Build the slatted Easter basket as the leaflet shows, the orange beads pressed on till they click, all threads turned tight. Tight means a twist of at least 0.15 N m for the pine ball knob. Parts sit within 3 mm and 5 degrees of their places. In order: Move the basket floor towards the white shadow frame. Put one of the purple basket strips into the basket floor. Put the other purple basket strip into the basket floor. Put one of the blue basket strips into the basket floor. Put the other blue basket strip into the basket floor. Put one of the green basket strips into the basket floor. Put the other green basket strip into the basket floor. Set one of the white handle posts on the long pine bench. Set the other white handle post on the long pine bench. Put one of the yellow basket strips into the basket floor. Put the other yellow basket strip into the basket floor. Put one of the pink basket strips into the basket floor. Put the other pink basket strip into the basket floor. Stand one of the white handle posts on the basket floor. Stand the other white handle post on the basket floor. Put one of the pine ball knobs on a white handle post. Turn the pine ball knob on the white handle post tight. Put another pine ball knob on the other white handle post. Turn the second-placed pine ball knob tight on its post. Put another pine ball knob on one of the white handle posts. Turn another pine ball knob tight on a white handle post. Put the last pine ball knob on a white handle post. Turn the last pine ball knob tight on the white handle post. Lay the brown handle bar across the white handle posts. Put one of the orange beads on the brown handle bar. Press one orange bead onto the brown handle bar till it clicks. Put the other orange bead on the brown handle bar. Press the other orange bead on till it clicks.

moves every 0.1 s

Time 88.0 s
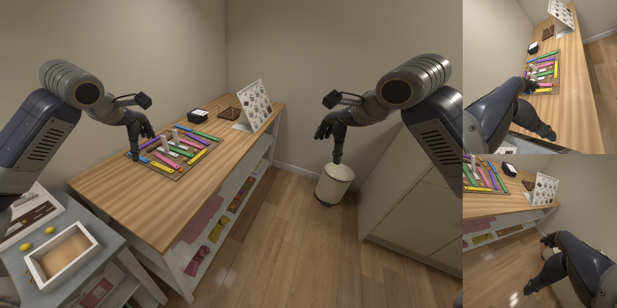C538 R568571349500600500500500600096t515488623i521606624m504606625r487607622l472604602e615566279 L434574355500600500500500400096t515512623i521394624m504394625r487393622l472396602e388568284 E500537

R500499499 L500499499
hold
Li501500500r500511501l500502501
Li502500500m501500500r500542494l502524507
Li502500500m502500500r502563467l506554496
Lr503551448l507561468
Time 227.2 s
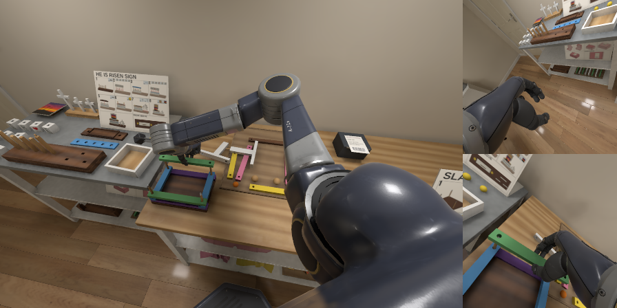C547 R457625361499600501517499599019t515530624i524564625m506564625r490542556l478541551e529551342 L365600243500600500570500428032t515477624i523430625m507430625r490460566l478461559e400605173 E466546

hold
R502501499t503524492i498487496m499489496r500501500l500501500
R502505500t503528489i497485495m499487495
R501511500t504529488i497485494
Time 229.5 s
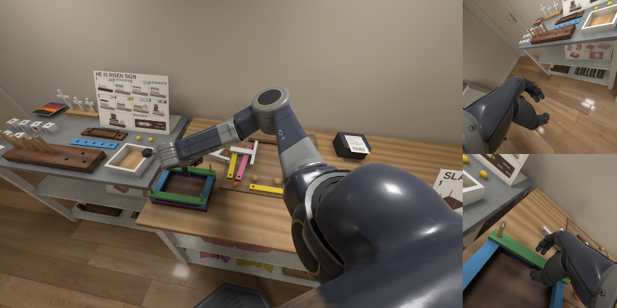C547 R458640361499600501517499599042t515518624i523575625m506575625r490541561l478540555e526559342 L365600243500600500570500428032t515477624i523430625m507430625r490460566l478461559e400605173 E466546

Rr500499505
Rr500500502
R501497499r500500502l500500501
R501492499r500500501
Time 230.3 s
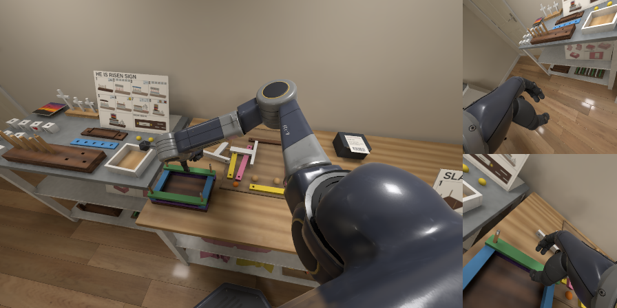C547 R459631361499600501517499598043t515518624i524575625m506575625r490540566l478539559e529554342 L365600243500600500570500428032t515477624i523430625m507430625r490460566l478461559e400605173 E466546

R532475507499503496500e523481499
R541478510499504495500e529482498
R546480512498505494500e531482496
R547480512498505493500e531482494
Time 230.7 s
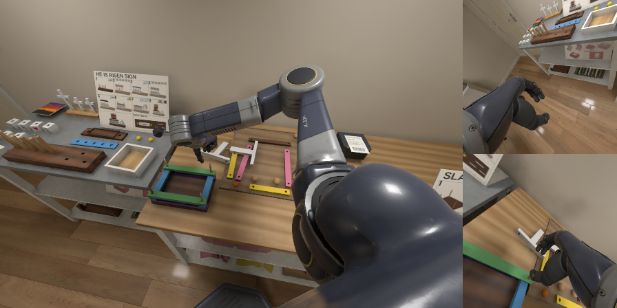C547 R476621365507600499523500597043t515518624i524575625m506575625r490540566l478539559e541545341 L365600243500600500570500428032t515477624i523430625m507430625r490460566l478461559e400605173 E466546

R547480512498505493500e533491494
R547480512498505493500e535504495
R546481511498505494500e535509494
R544482511498504494500e531510493
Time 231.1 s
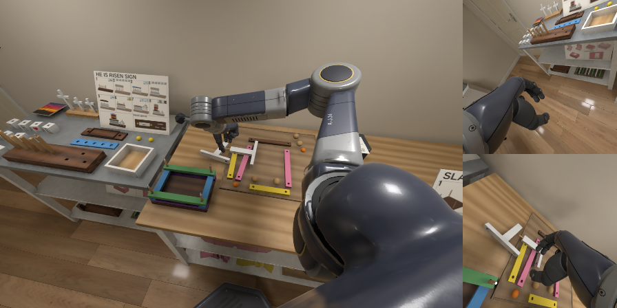C547 R497612370516599495530500595043t515518624i524575625m506575625r490540566l478539559e557545338 L365600243500600500570500428032t515477624i523430625m507430625r490460566l478461559e400605173 E466546

R537484509498503494500e525507493
R526489506499503496500e516505495
R515493503500502498500e508506498
R506497501
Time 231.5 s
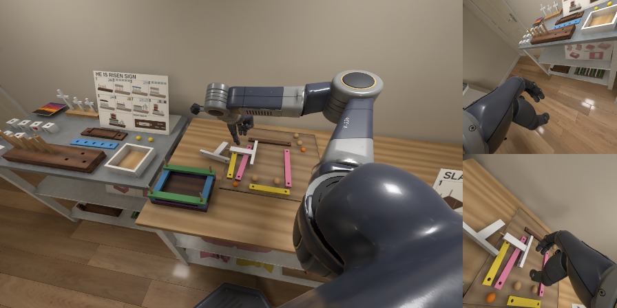C547 R508607373521597493534500594043t515518624i524575625m506575625r490540566l478539559e565547336 L365600243500600500570500428032t515477624i523430625m507430625r490460566l478461559e400605173 E466546

hold
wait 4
R500500499
hold
hold
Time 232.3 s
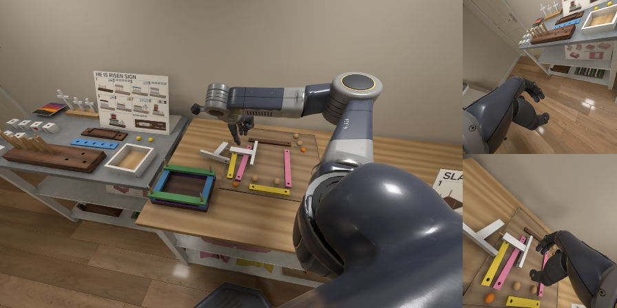C547 R509607374522597493534500594043t515518624i524575625m506575625r490540566l478539559e565548336 L365600243500600500570500428032t515477624i523430625m507430625r490460566l478461559e400605173 E466546

hold
Re499505501
Re500515502
R501499499e499522503
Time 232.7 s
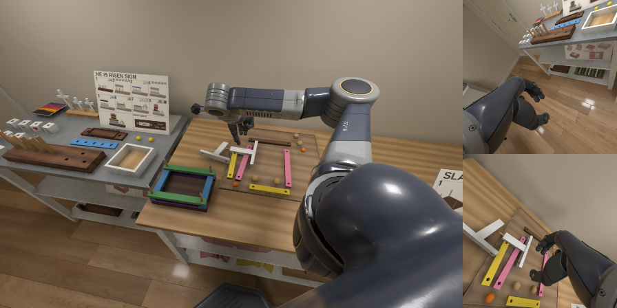C547 R509607374522597493534500594043t515518624i524575625m506575625r490540566l478539559e565551336 L365600243500600500570500428032t515477624i523430625m507430625r490460566l478461559e400605173 E466546

Re499516502
hold
hold
hold
hold
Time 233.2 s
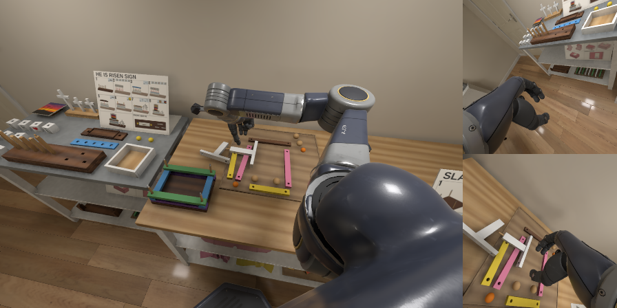C547 R509607374522597493534500594043t515518624i524575625m506575625r490540566l478539559e566555336 L365600243500600500570500428032t515477624i523430625m507430625r490460566l478461559e400605173 E466546

B500500502
B500500513
B501500530
B502500546
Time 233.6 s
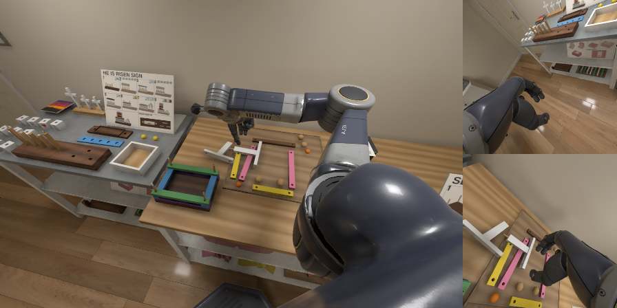C547 R509607374522597493534500594043t515518624i524575625m506575625r490540566l478539559e565555336 L365600243500600500570500428032t515477624i523430625m507430625r490460566l478461559e399605173 E466546

B502500557
B502500561
B502500559
B501500550
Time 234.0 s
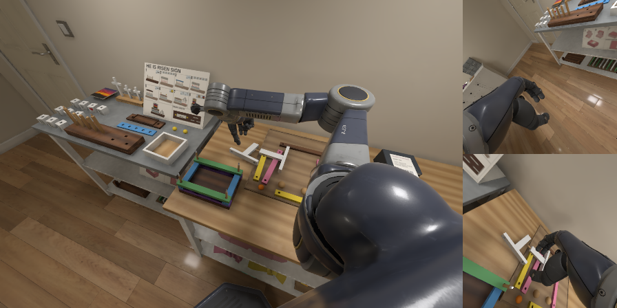C547 R509607374522597492534500594043t515518624i524575625m506575625r490540566l478539559e566555336 L365600243500600500570500428032t515477624i523430625m507430625r490460566l478461559e400605173 E466546

B501500536
B501500518
hold
hold
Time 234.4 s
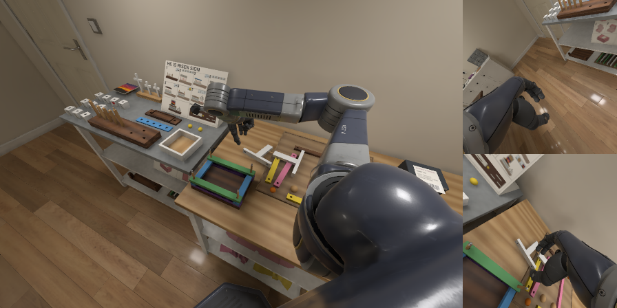C546 R509607374522597493534499594043t515518624i524575625m506575625r490540566l478539559e566555337 L365600243500600500570500428032t515477624i523430625m507430625r490460566l478461559e400605173 E466546

hold
hold
hold
hold
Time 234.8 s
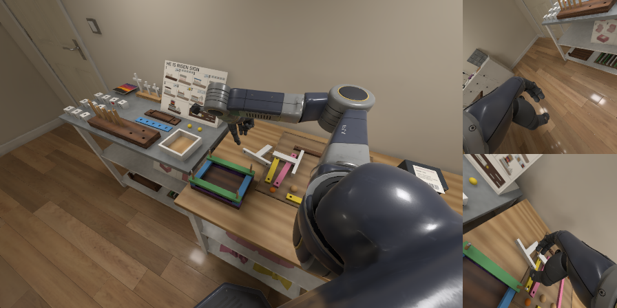C547 R509607374522597493534500594043t515518624i524575625m506575625r490540566l478539559e566555336 L365600243500600500570500428032t515477624i523430625m507430625r490460566l478461559e400605173 E466546

R501503499e499503500 L501503499e499503501
R501509499e499510500 L501509499e499510501
R501517500e499518500 L501517500e500517501
R501523500e499523501 L501523500e502522500
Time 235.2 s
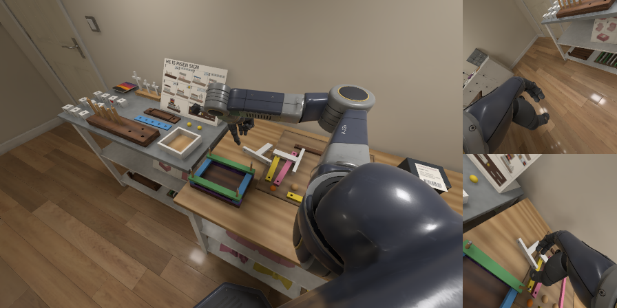C546 R509607374522597493534500594043t515518624i524575625m506575625r490540566l478539559e566555336 L365600243500600500570500428032t515477624i523430625m507430625r490460566l478461559e400605173 E466546

R500525499e499524501 L501525499e503524500
R501522499e499522501 L500522499e501522501
R501520499e499520500 L500519499e500520501
R501518499e499519500 L500518499e499519500
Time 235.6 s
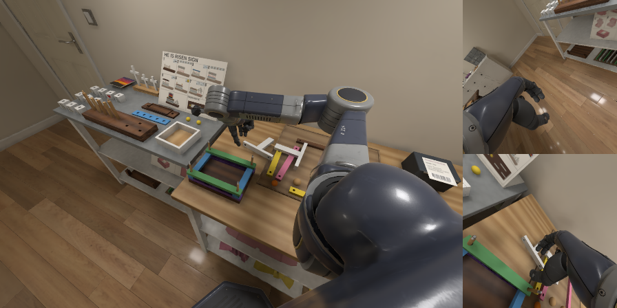C547 R509609374522597493534500594043t515518624i524575625m506575625r490540566l478539559e566557336 L365602243500600500570500428032t515477624i523430625m507430625r490460566l478461559e401607173 E466546

R501515499e499518500 L501515499e496516500
R501508499e499512500 L501508499e495510500
hold
hold
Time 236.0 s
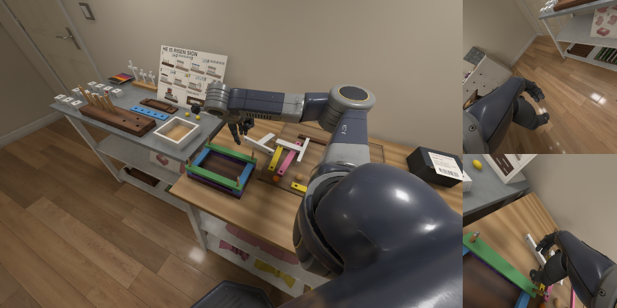C547 R509607373522597493534500594043t515518624i524575625m506575625r490540566l478539559e566555336 L365600243500600500570500428032t515477624i523430625m507430625r490460566l478461559e400605173 E466546

hold
hold
R501501500
R509502502500501499500e502492498
